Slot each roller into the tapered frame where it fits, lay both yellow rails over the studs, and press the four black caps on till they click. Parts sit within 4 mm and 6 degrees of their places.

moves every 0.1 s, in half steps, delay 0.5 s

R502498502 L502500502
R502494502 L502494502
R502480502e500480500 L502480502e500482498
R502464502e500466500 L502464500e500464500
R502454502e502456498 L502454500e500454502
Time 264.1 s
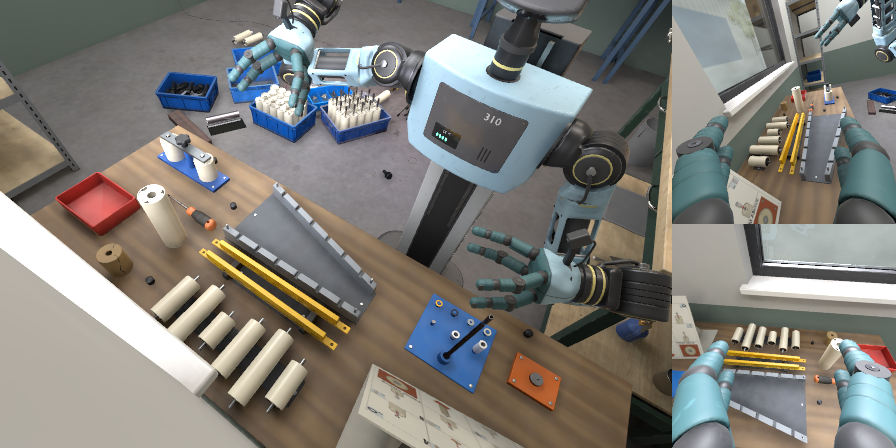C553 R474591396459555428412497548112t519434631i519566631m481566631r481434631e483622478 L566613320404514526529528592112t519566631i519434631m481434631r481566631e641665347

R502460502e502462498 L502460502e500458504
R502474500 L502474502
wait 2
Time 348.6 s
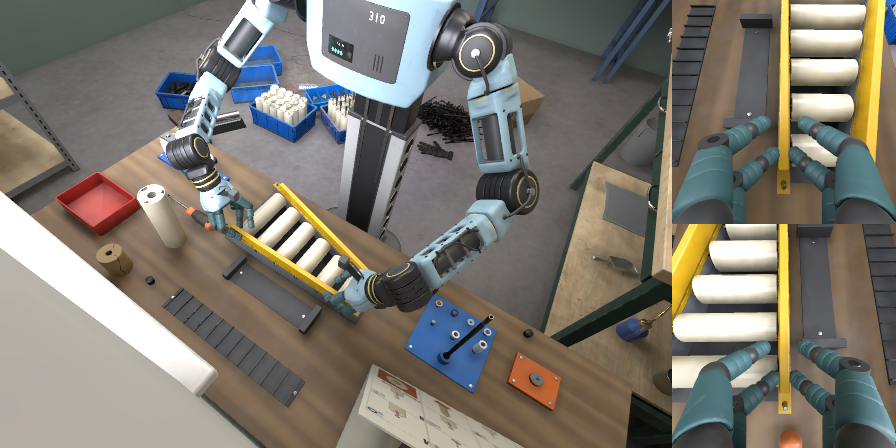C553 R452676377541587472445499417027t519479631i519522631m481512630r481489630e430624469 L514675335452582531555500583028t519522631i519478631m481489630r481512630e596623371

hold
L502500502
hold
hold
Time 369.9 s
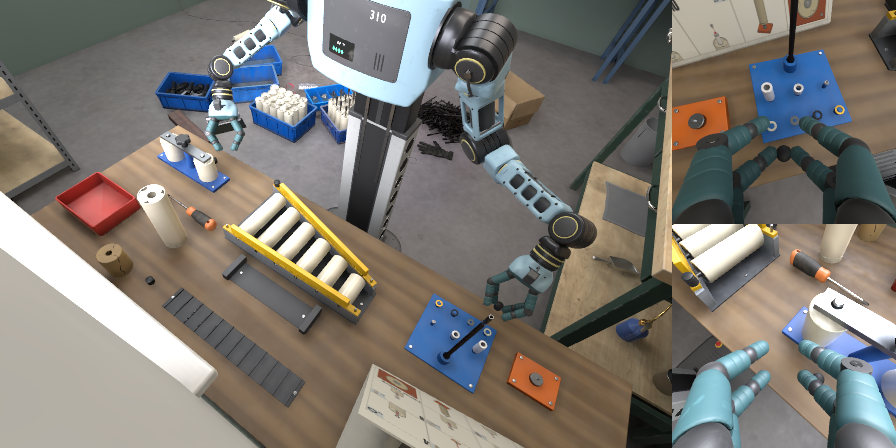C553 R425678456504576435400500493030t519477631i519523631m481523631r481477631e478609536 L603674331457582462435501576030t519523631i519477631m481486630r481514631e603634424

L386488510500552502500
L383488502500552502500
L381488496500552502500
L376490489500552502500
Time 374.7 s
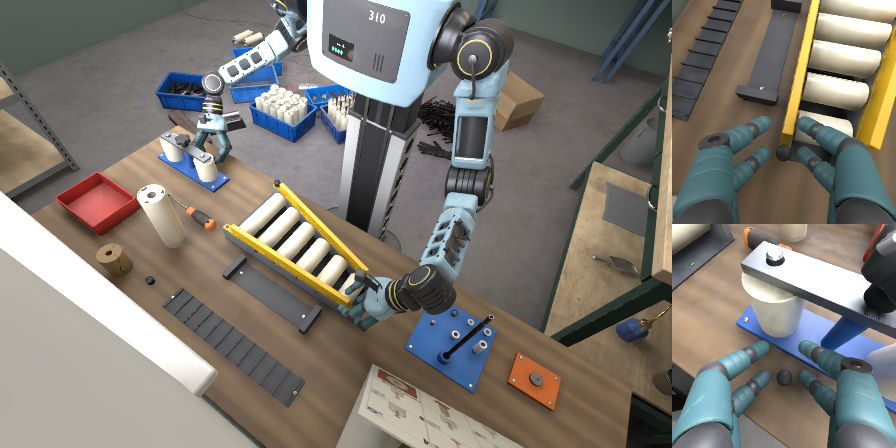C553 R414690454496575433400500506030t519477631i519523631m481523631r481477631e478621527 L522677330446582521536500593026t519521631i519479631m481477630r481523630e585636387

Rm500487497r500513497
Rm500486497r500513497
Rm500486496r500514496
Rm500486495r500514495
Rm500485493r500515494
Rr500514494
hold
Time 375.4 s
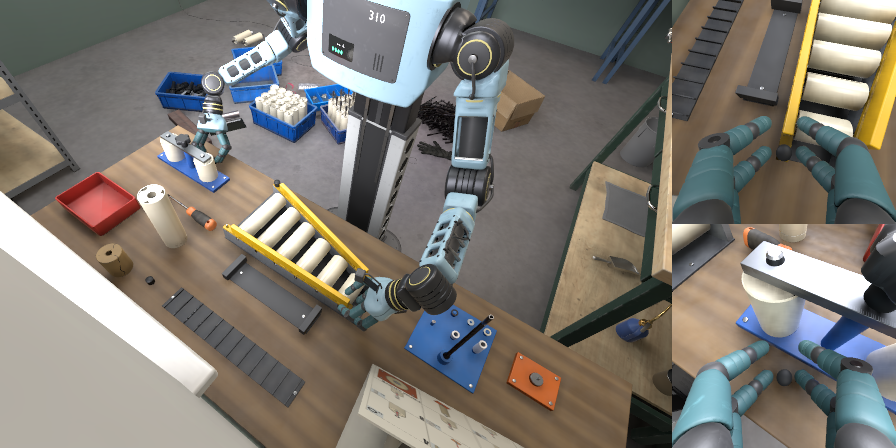C553 R414690454496575433400500506030t519477631i519523631m481517631r481482631e478621527 L522677330446582521536500593026t519521631i519479631m481478631r481521631e585636387

Rm500486494
hold
hold
L502488502
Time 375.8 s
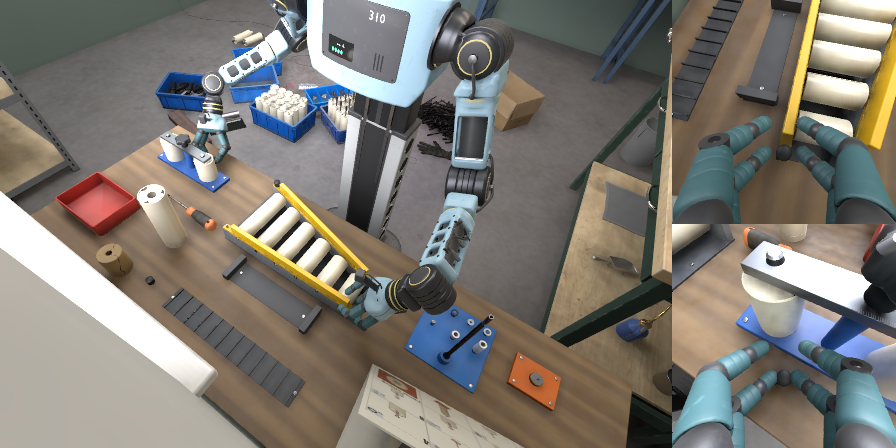C553 R414690454496575433400500506030t519477631i519523631m481514630r481485630e478621527 L522677330446582521536500593026t519521631i519479631m481478631r481521631e585636387

L500478500
L499472494
L494472487500502498500
L491478479
R500500500 L491486475
L493498479
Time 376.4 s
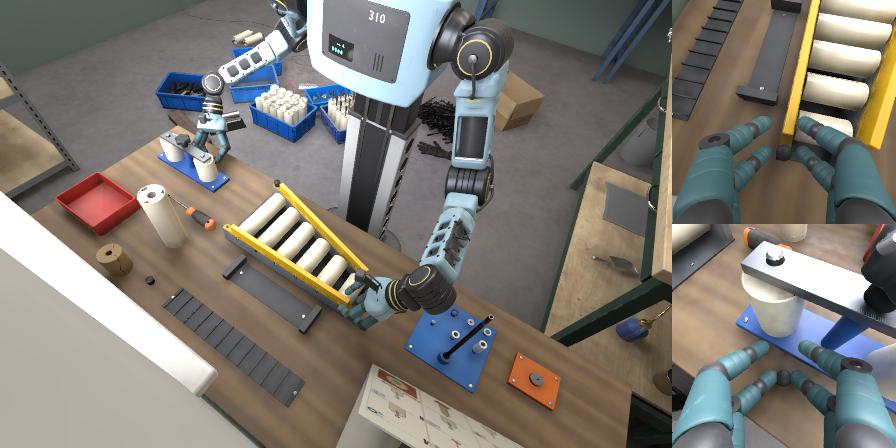C553 R414690454496575433400500506030t519477631i519523631m481514630r481485630e478621527 L522677330446582521536500593026t519521631i519479631m481478631r481521631e585636387

L496508484
L499516492
L500520498
L500524500
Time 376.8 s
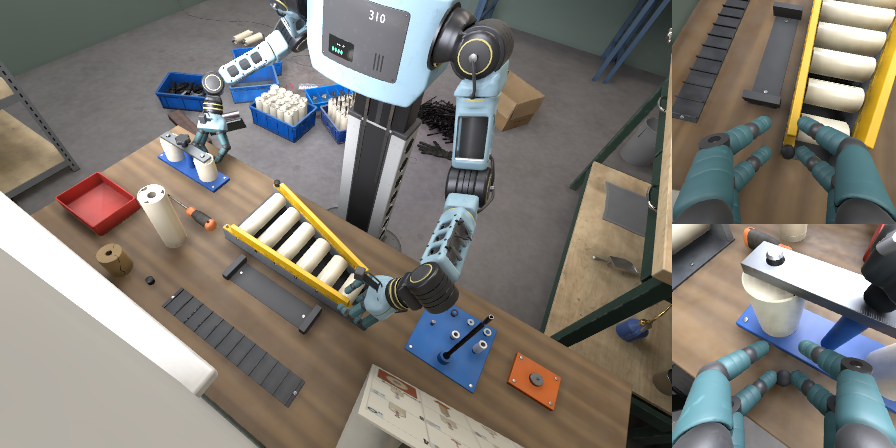C553 R414690454496574433400500506030t519477631i519523631m481514630r481485630e478621527 L521673328447582521537500593026t519521631i519479631m481478631r481521631e585635384

L500530500
L502530500r500499502
L502528498
L502514496r500497503
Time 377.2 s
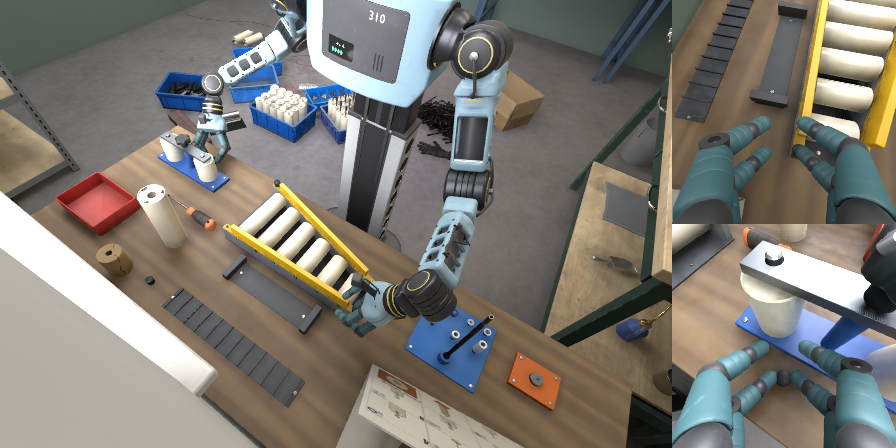C553 R414690454496575433400500506030t519477631i519523631m481514630r481485630e478622526 L520674325447582521537500593026t519521631i519479631m481478631r481521631e583634381

L502502496r500496502
L502494498
L502488502r500499503
L505488511r500501502
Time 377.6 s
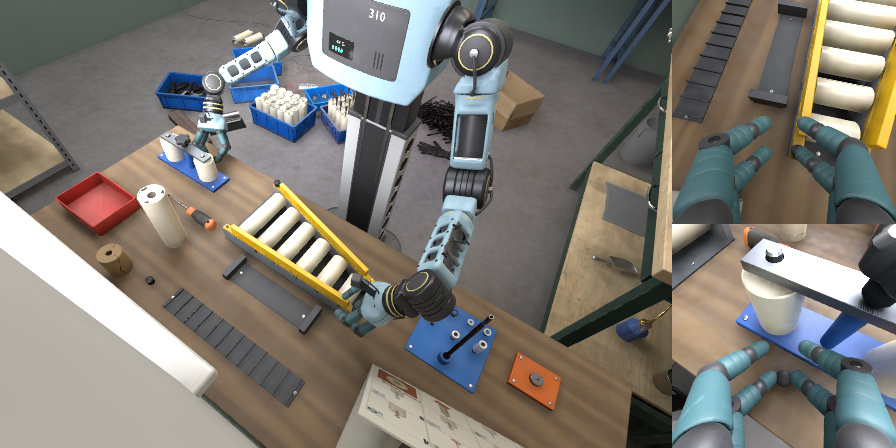C553 R414690455496574433400500506030t519477631i519523631m481514630r481485630e478621526 L520674325447582521537499593026t519521631i519479631m481478631r481520629e582633381

L509490523r500503501
L512502529r500503499
L511514527r500502498
L508524517
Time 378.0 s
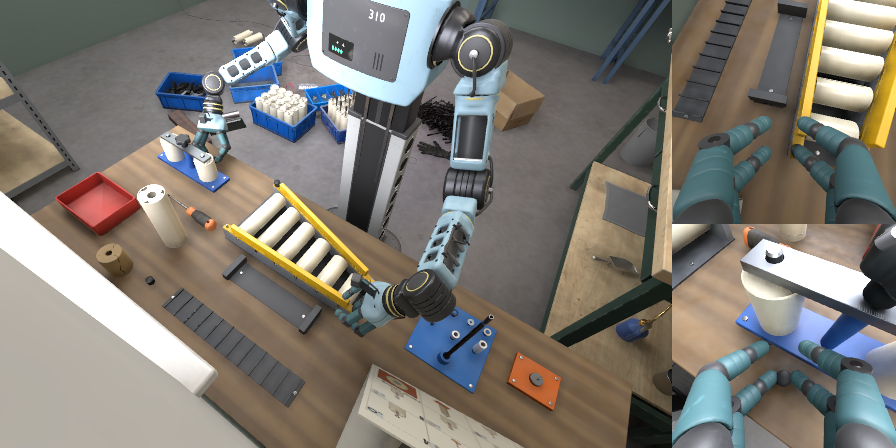C553 R414690455496574433400500506030t519477631i519523631m481514630r481485630e478622527 L520674325448582522537499593026t519521631i519479631m481478631r481519631e583634381

L505530509r500500499
hold
L500514504
L500504502
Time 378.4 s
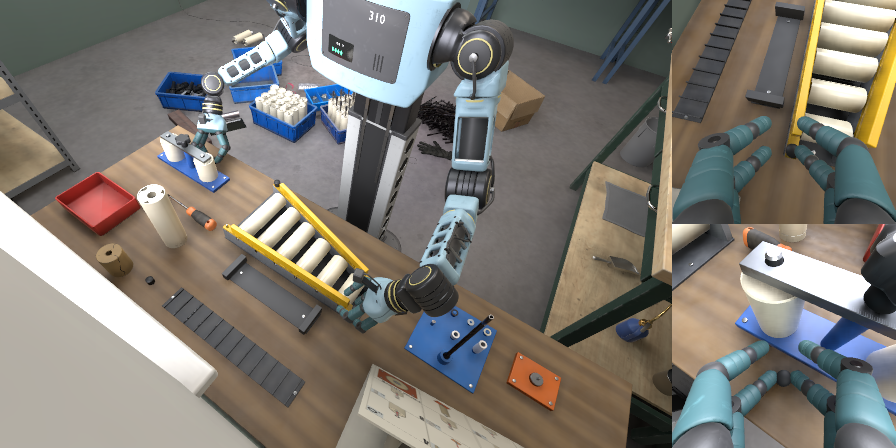C553 R414690454496575433400500506030t519477631i519523631m481514630r481485630e478622526 L521673327447582521537500593026t519521631i519479631m481478631r481521633e585635384

hold
hold
Lt500494500i500505500m500504501r500494500
hold
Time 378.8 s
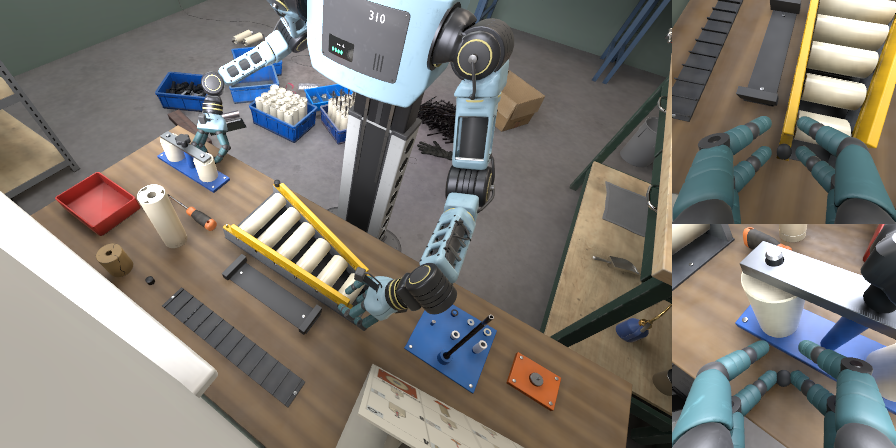C553 R414690454496575433400500506030t519477631i519523631m481514630r481485630e478622527 L522677329447582521537500593026t519521631i519479631m481478631r481521631e586635386

Li500505500m500504501
Lt500498499i500502499m500502499r500498499
Lt500499500i500501500m500503500r500499500
hold
Lm500502500r500499500
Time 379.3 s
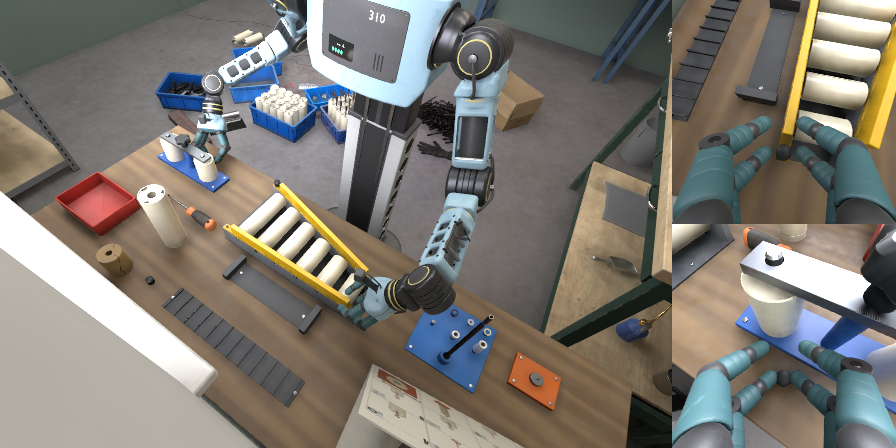C553 R414690454496575433400500506030t519477631i519523631m481514630r481485630e478622527 L522677330447582521537500593024t519520631i519480631m481479631r481520631e586635386

Lr500498500
hold
L502496502m500502500
L502492502r500498499
L500486502
L500480502m500503499
L500474500r500498499
L502472500m500501499r500499500
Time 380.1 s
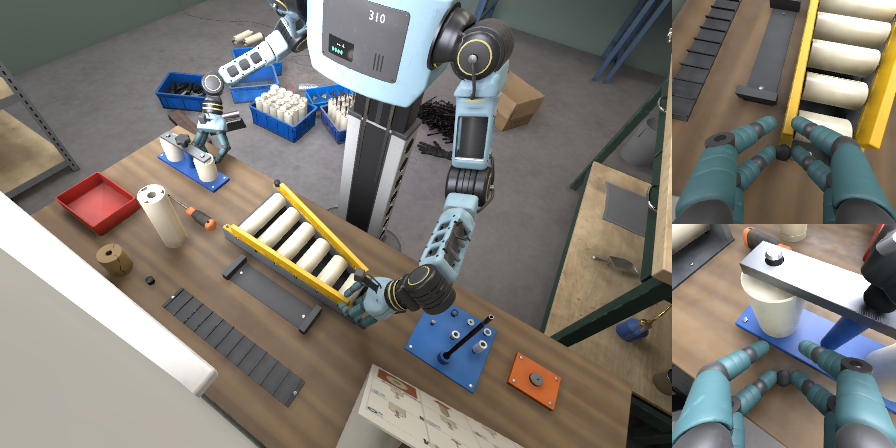C553 R414690454496575433400500506030t519477631i519523631m481514630r481485630e478622527 L522677330447582521537500593014t519515631i519484631m481484631r481516632e586635386

L502478500r500501500
Lm500499500
hold
hold
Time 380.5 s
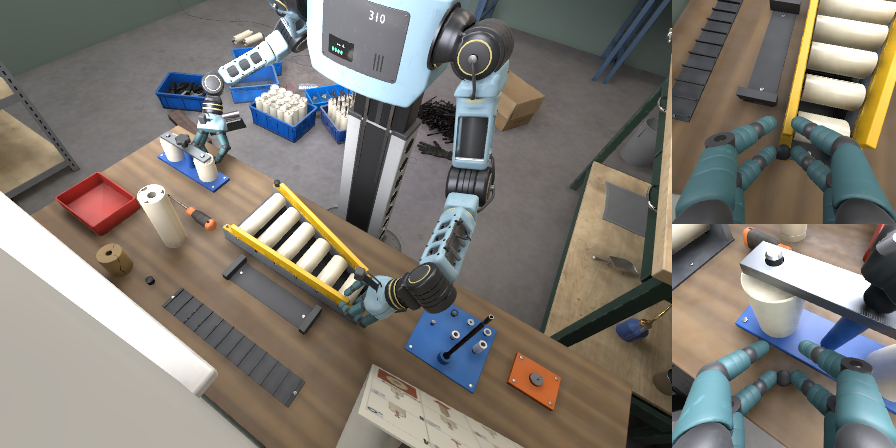C553 R414690454496575433400500506030t519477631i519523631m481514630r481485630e478622526 L522676330447582521537500593014t519515631i519484631m481485632r481515631e586635386

hold
R502492504 L500490502500498500500
R505480507 L498476504500494500500
R514456516 L491454509500482500500
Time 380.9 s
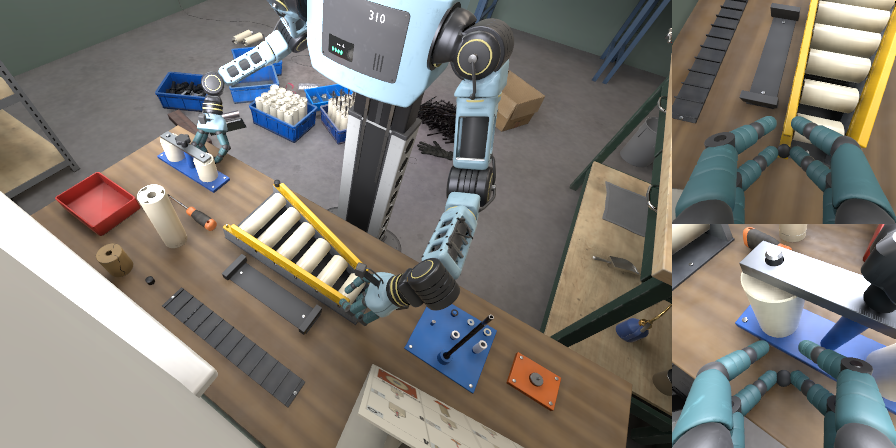C553 R414690454496575433400500506030t519477631i519523631m481514630r481485630e478622526 L522672330447582521537500593014t519515631i519484631m481486631r481515631e586635385

R525432525500496500500 L482434516500468500500
R534414528500484500500e533468524 L473426523500458500500
R539406525500468500500e528480513 L465426528500452502500
R540410515500456500500e512494503 L456434536500450502500
R539418505498450500500e498504498 L448446538500450502500
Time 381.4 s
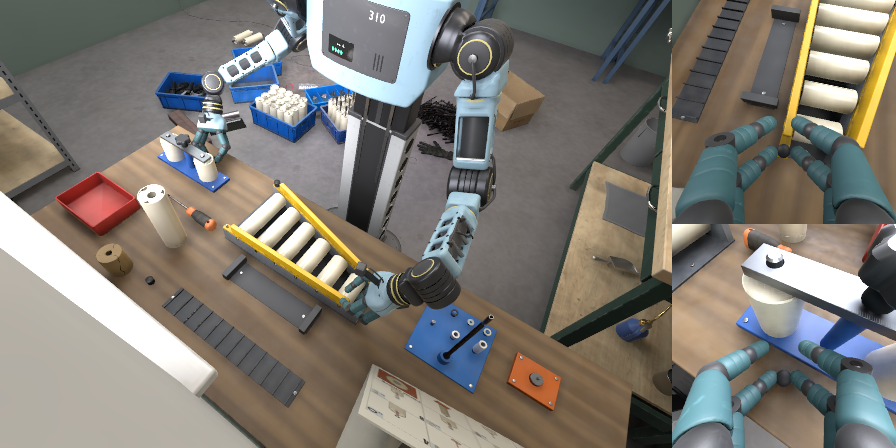C553 R414689455496575433400500506030t519477631i519523631m481514630r481485630e478621527 L522671330447582521536500593014t519515631i519484631m481485631r481515631e586635386

R536426498498448500500e483508496 L442468541500452500500
R533430492500448498500e468504500 L441490541500456502500
R534432484500448498500e454498505 L454510534500466502500
R536434478500448498500 L471520524500476502500
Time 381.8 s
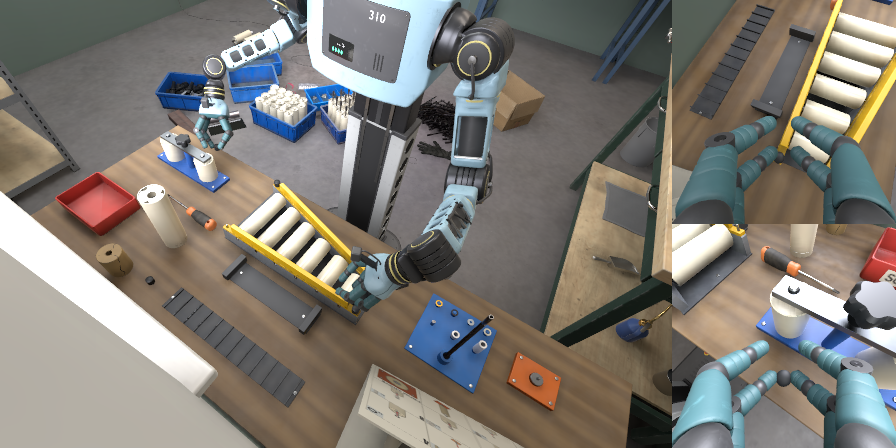C553 R418677458500575434400500499030t519477631i519523631m481514630r481485630e483616531 L518660332444583509517500599014t519515631i519484631m481485631r481515631e585637390

R538436467500450500500
R539440459500454500500 L495510507
R537450457500462500500
R532462462500472498500 L500502500
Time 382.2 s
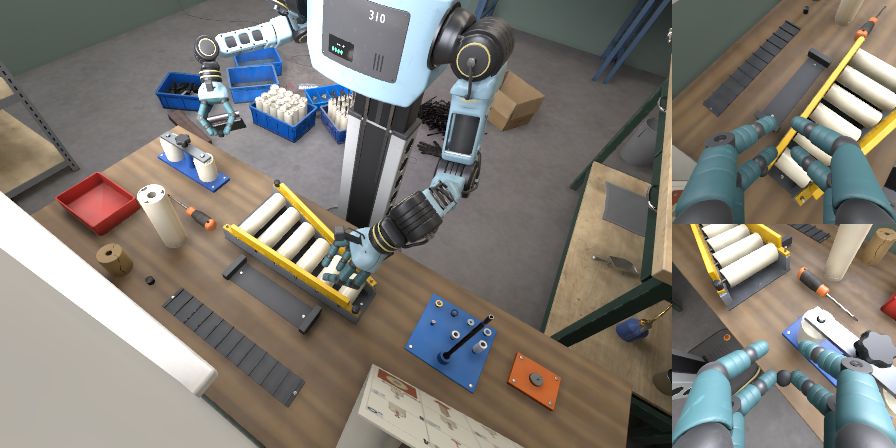C553 R425665459518575436404499473030t519477631i519523631m481514630r481485630e482617531 L509654338444582494490500600014t519515631i519484631m481485631r481515631e581640398

R521478475
hold
hold
R502498500498498500500
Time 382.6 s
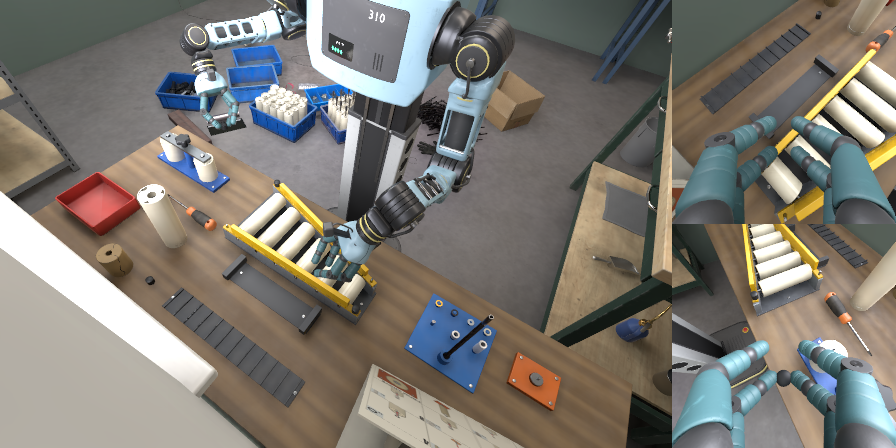C553 R431655454534575443415500448030t519477631i519523631m481514630r481485630e473616532 L505657341444582488480500598014t519515631i519484631m481485631r481515631e579641403

R502498500
hold
hold
B503493500
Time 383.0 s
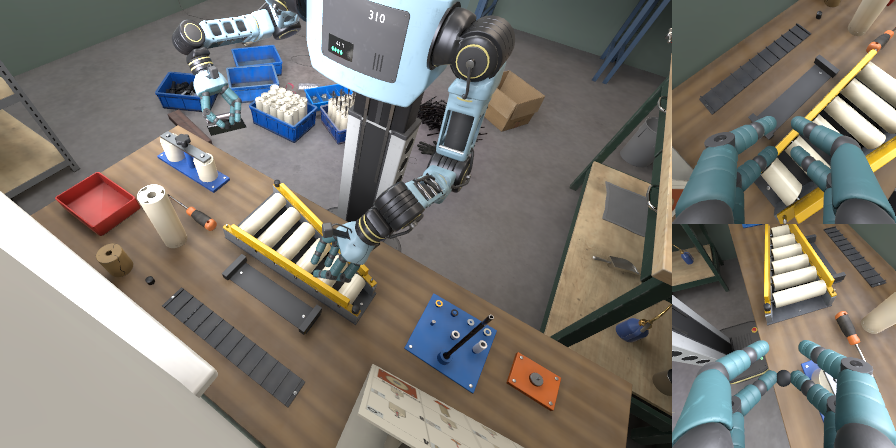C553 R434650450541575448421500438030t519477631i519523631m481514630r481485630e467616531 L505657341444582488480500598014t519515631i519484631m481485631r481515631e579641403

B508481500
B515468500
B520457500
B523449500
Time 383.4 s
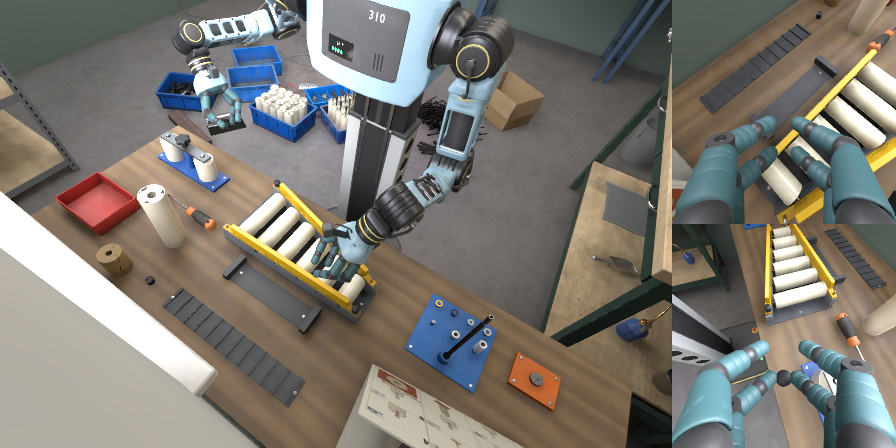C553 R435650449542574448422500437030t519477631i519523631m481514630r481485630e466616531 L505657341444582489480500598014t519515631i519484631m481485631r481515631e579641403

B524445501
B524445501
B523450500
B519457500
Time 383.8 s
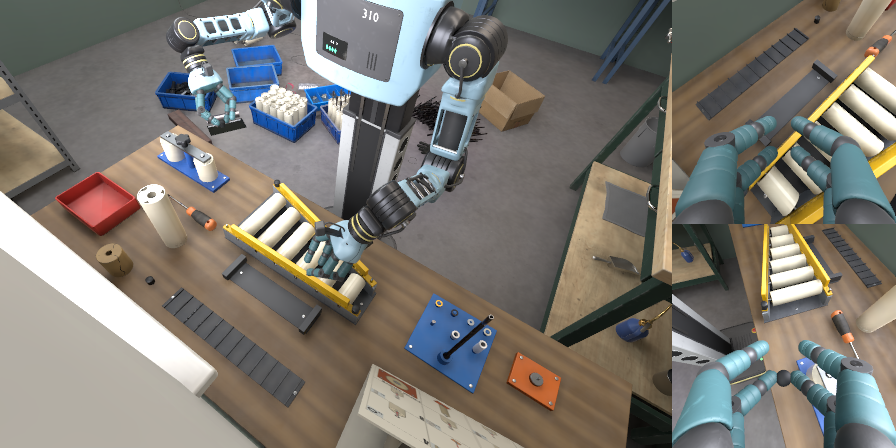C553 R429649450541575448422499437030t519477631i519523631m481514630r481485630e459616532 L499657342443582489480500598014t519515631i519484631m481485631r481515631e571641404

B514468500
B509480500
hold
hold
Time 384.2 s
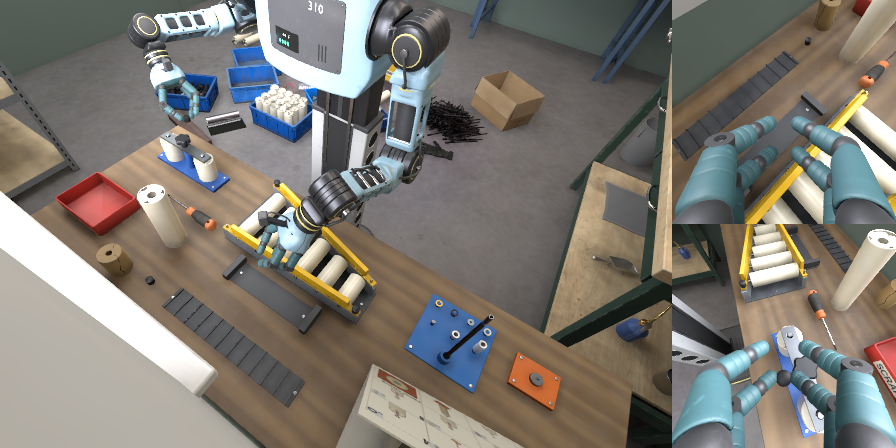C553 R402650455542574448422500437030t519477631i519523631m481514630r481485630e434616536 L473657346444582488480500598014t519515631i519484631m481485631r481515631e547641409

hold
hold
hold
hold
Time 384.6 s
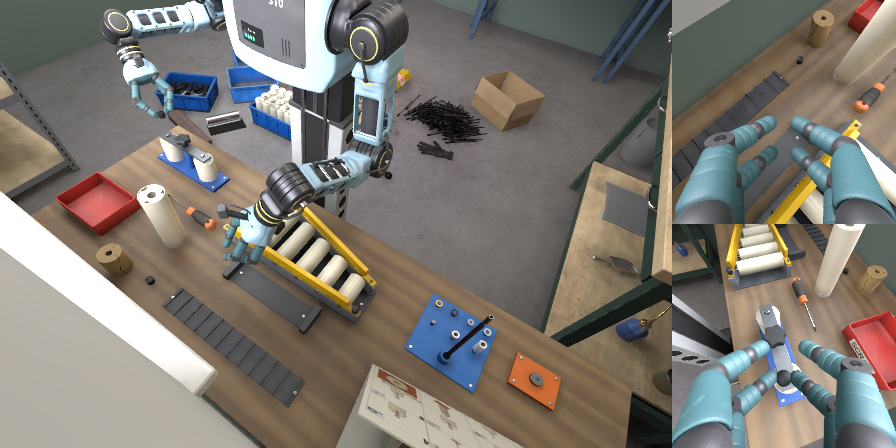C553 R386650457542574448422500437030t519477631i519523631m481514630r481485630e419616539 L456657349444582488480500598014t519515631i519484631m481485631r481515631e531641411

hold
hold
hold
Le524496483
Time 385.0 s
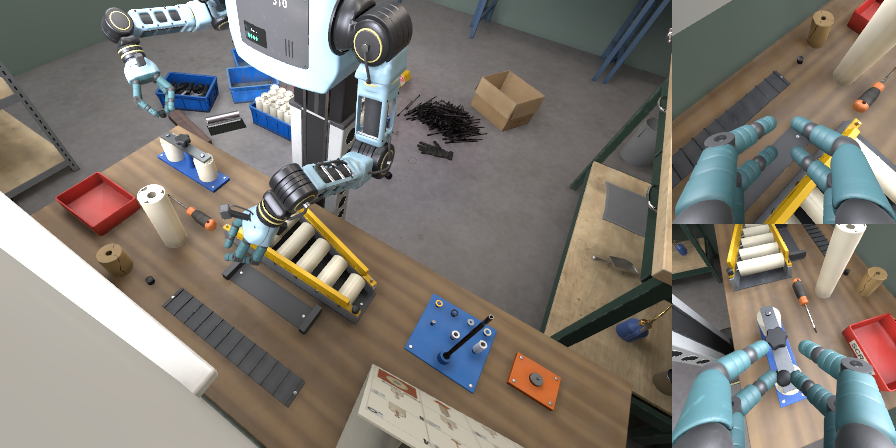C553 R387650457542574448422500437030t519477631i519523631m481514630r481485630e418616539 L458657349444582488480500598014t519515631i519484631m481485631r481515631e531641411

Le556486459
Le581474436
Le592460425
Le591448419
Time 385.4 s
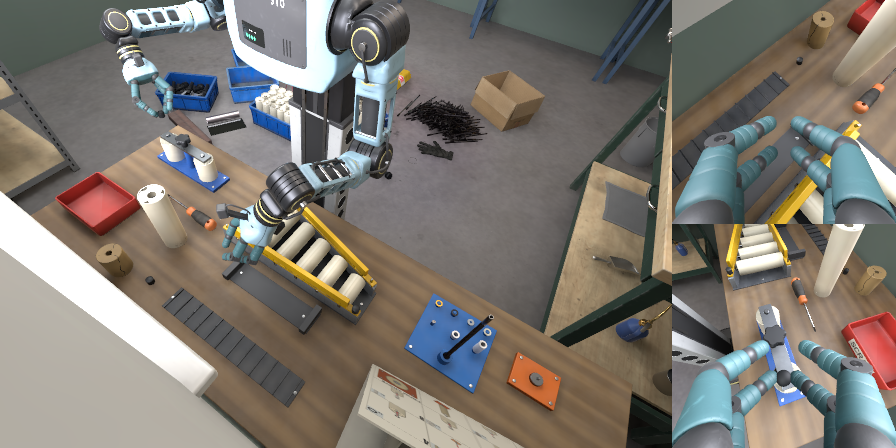C553 R386650457542574448422500437030t519477631i519523631m481514630r481485630e418616539 L457657349444582488480500598014t519515631i519484631m481485631r481515631e531641411

Le587438417
Le579430416
L502500502e567428419
Le545444442
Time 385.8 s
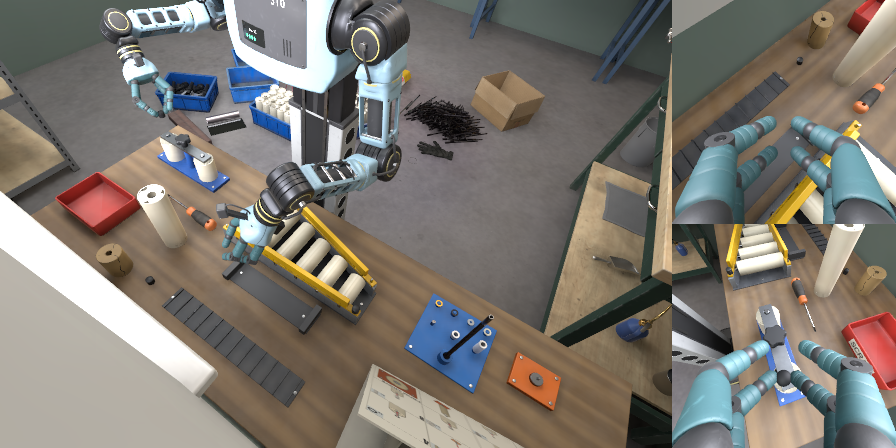C553 R386650457542574448422500437030t519477631i519523631m481514630r481485630e418616539 L457657349444582488480500598014t519515631i519484631m481485631r481515631e537639406

hold
hold
hold
hold
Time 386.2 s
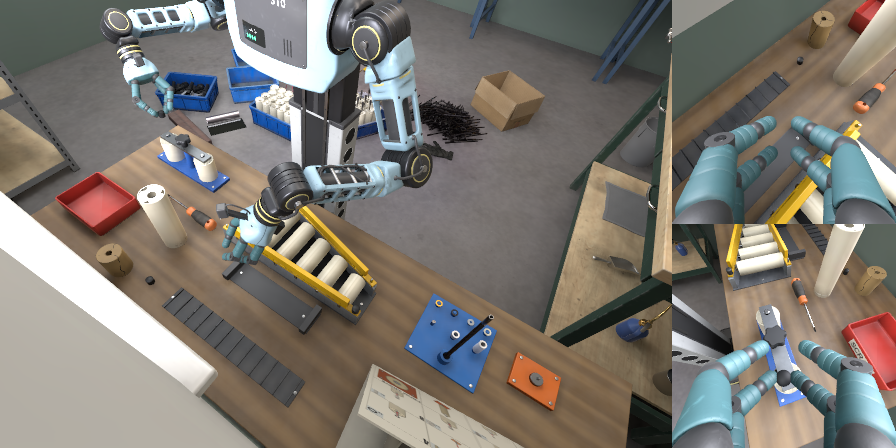C553 R387650457542574448422500437030t519477631i519523631m481514630r481485630e418616539 L457657349444582488480501598014t519515631i519484631m481485631r481515631e551631393

R509500491500498500500 L486504500t500504500i500497500m500496500r500503500
R519500476 L466510500500498500500t500508500i500493500m500492500r500508500
R538500449500494500500 L429520498500494500500i500493500
R554502427500492500500 L399526498500490500500
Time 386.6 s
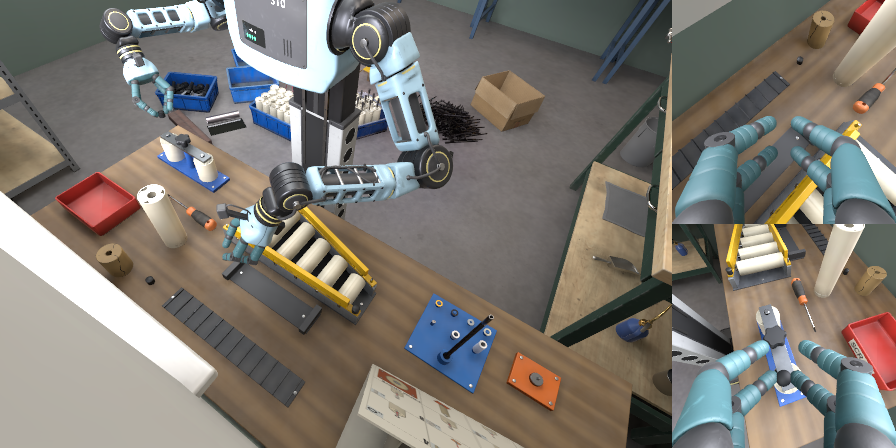C553 R387650457542574448422500437030t519477631i519523631m481514630r481485630e418616539 L457657349444582488480500598014t519515631i519484631m481485631r481515631e557624386

R569504407500488500500 L373534497500486500500
R576506396500488500500 L361538499498482500500
R582514393498488500500 L355540499498480500500
R584522393498486500500 L353540500498478502500
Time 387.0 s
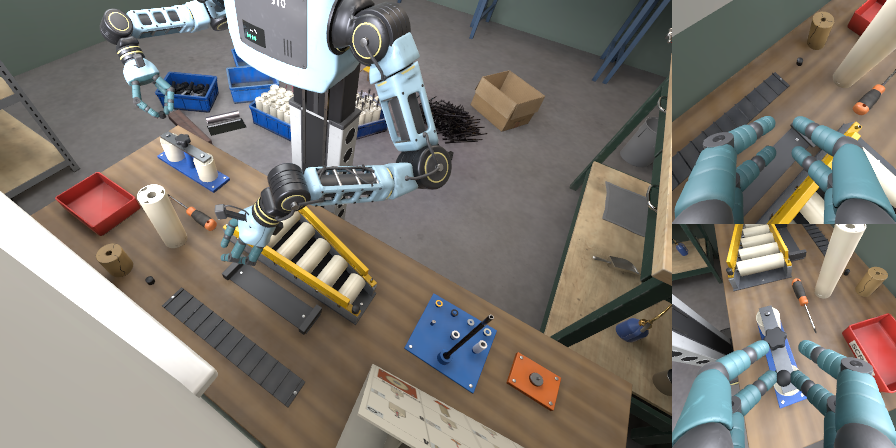C553 R388650456542574448422500437030t519477631i519523631m481514630r481485630e418616539 L455658349444582488479500598020t519518631i519482631m481482631r481518631e555624386

R584530395498486500500 L353542500498480502500
R584534397498486500500e468550415 L355544499498480502500
R584538397498488500500e483554405 L363552500498482500500
R586540395498488500500e496556398 L375556501498484500500
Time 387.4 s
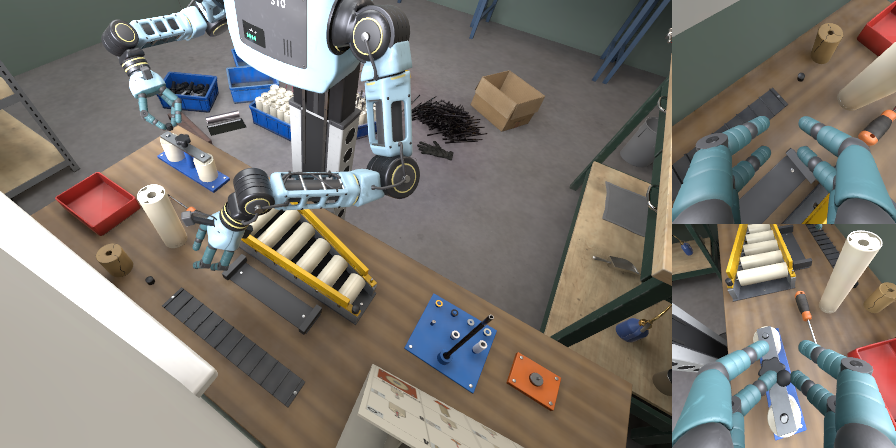C553 R397651443545575451426500433030t519477631i519523631m481514630r481485630e412619534 L438663348445582485473499596029t519523631i519477631m481478631r481523631e537630385

R586540395500488500500e503552391 L410550503
R586540395500486500500e513548388 L446540502498494502500
R586538393498486502500 L478524503
R586538393498486502500
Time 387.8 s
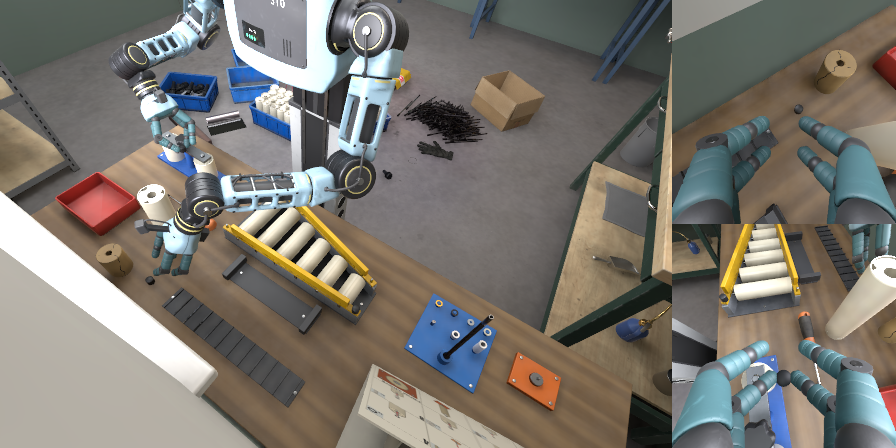C553 R410655426549574454431500427030t519477631i519523631m481514630r481485630e404625524 L414670347447582479462499593029t519523631i519477631m481477631r481523631e514631387

R578538394498488502500
R568536399500488500500
R551528419500490500500
R535518441
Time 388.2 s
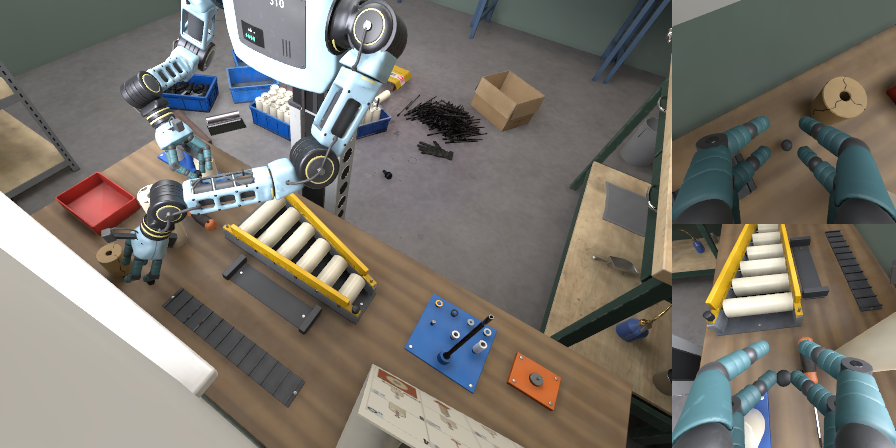C553 R423662409552574458436501423030t519477631i519523631m481514630r481485630e404634507 L397678347449582475456500590029t519523631i519477631m481477631r481523631e497626389

R520510467498496500500
hold
hold
hold
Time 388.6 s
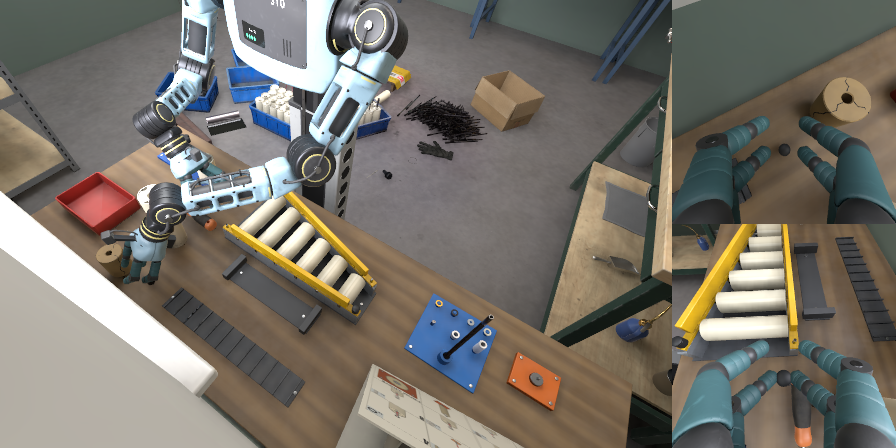C553 R435668392555575462442500418030t519477631i519523631m481514630r481485630e407638489 L396680347448582475456500590029t519523631i519477631m481477631r481523631e495626389

hold
R509502495 L500510500
R517504488 L498522500
R522506485 L498538502
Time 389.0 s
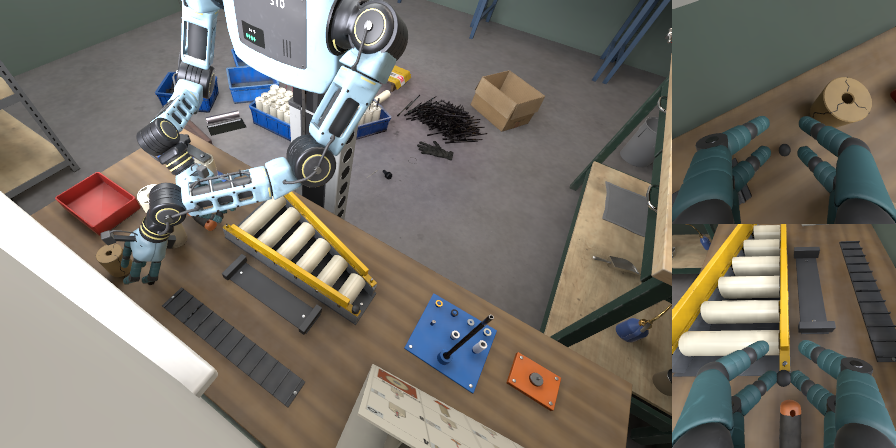C553 R439671385556574463445500417030t519477631i519523631m481514630r481485630e409639481 L396680347448582475456500590029t519523631i519477631m481477631r481523631e496626390

R522508485 L498546502
R517510490 L500546502
R511514495 L502538502
R506516499 L502524502
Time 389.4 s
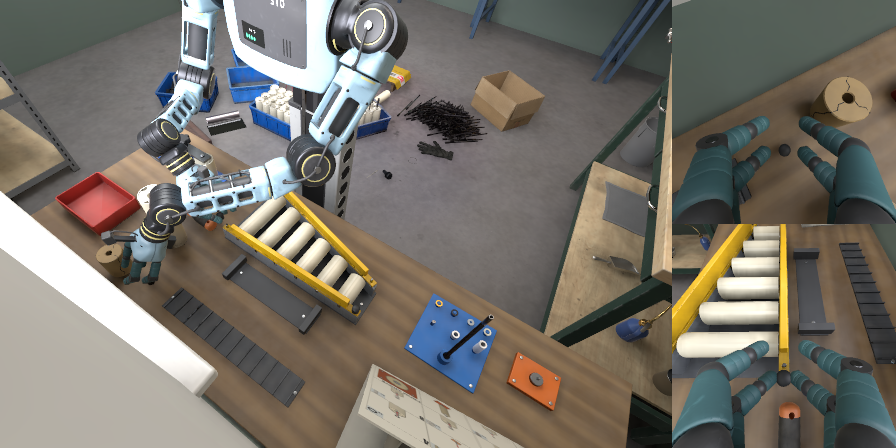C553 R440671384556574463445500417030t519477631i519523631m481514630r481485630e409639481 L396681347448582475456500590029t519523631i519477631m481477631r481523631e495626390

R502518502
R502520502
R502520502
R502514500
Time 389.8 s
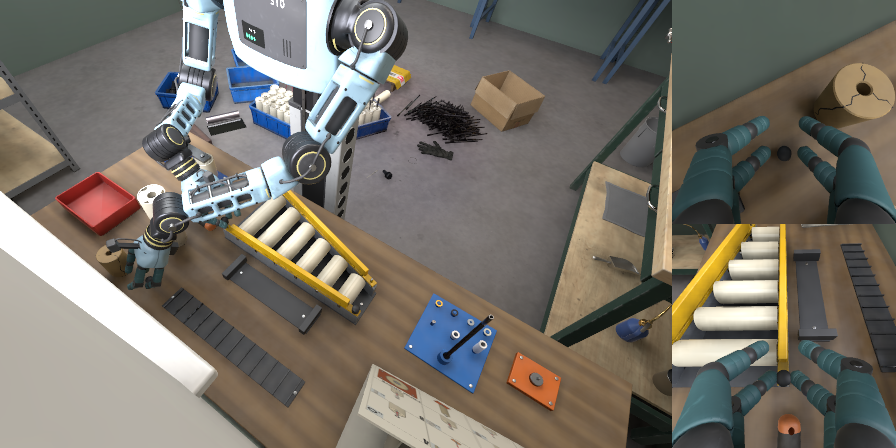C553 R443673382556574463445500416030t519477631i519523631m481514630r481485630e411639479 L396688347448582475456500590029t519523631i519477631m481477631r481523631e493625391

hold
hold
hold
Lm500509500r500492500
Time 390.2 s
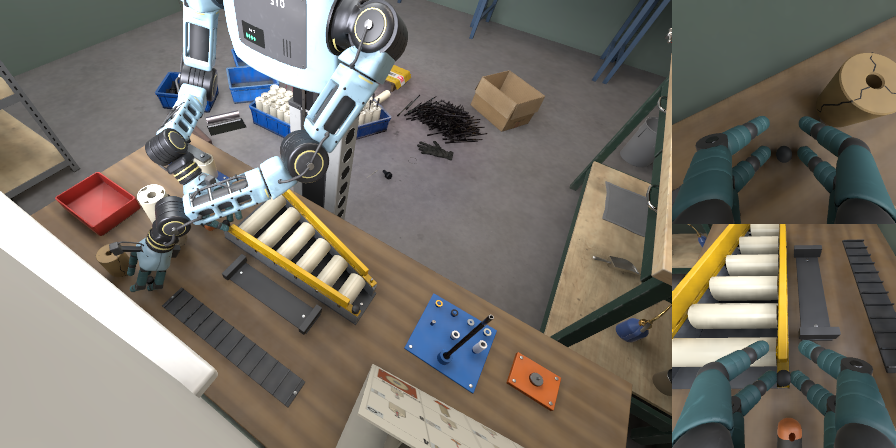C553 R443676382556574463445500416030t519477631i519523631m481514630r481485630e411639479 L396690347448582475456500590029t519523631i519477631m481477631r481523631e492625391

Lm500513498r500487498
Lm500513497r500487497
Lm500513496r500487496
Lm500515494r500485495
Lr500485494
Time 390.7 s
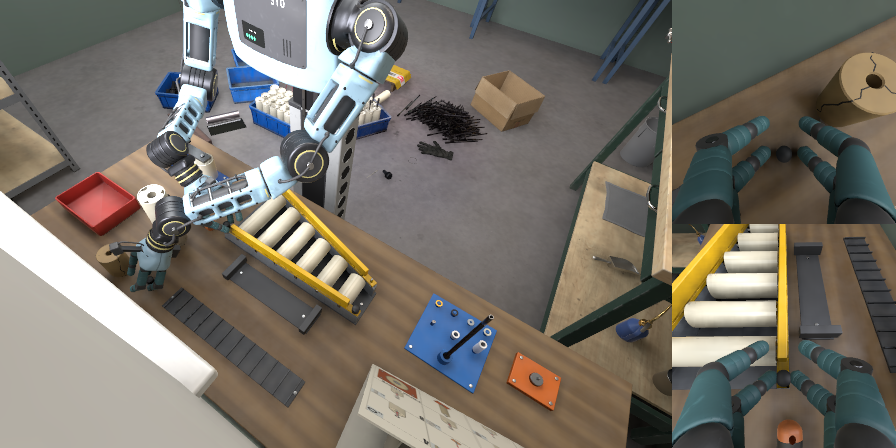C553 R443677382556574463445500417030t519477631i519523631m481514630r481485630e412639479 L396690347448582475456500590029t519523631i519477631m481477631r481523631e492625391

hold
hold
hold
Rt500502500i500498500m500509500r500491500
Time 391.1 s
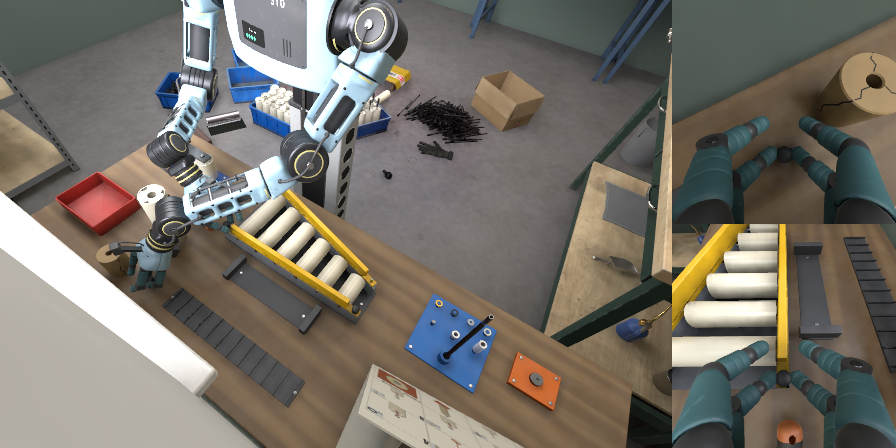C553 R443677382556574463445500417030t519477631i519523631m481514630r481485630e412639479 L396690347448582475456500590029t519523631i519477631m481486630r481515630e492625391

Rm500507499r500492499
Rm500507498r500492499
Rm500506500r500495500
Rm500502501r500499501
Rm500500502r500501501
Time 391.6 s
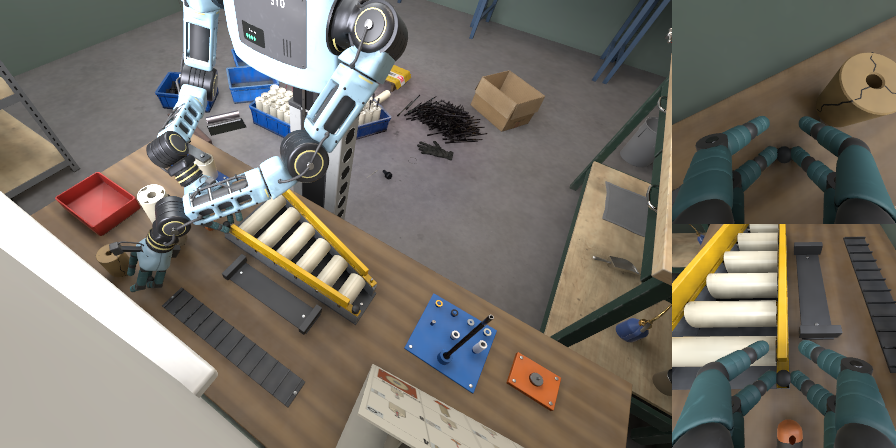C553 R443677382556574463445500417030t519477631i519523631m481514630r481485630e412639479 L396690347448582475456500590029t519523631i519477631m481486630r481515630e492625391

Rr500502501
Rm500499501
hold
hold
